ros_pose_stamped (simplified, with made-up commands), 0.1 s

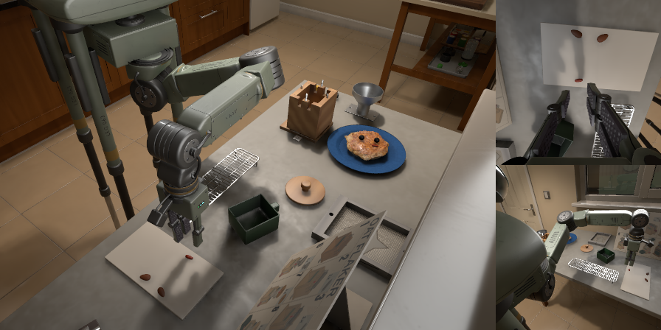R 666 -220 82, 0 0 -100, -97 -24 0, 29. Base. Camera 1089 -464 711, -53 52 -67, 69 72 1
pose: {position: {x: 0.6664, y: -0.2196, z: 0.0822}, orientation: {x: -0.788, y: 0.615, z: 0.000, w: 0.000}}
gripper: {position: 0.0293}
base: {forward: 0.0000, left: 0.0000, turn_left: 0.000}

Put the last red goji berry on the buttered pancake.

pose: {position: {x: 0.6657, y: -0.2233, z: 0.0715}, orientation: {x: -0.788, y: 0.616, z: -0.002, w: -0.001}}
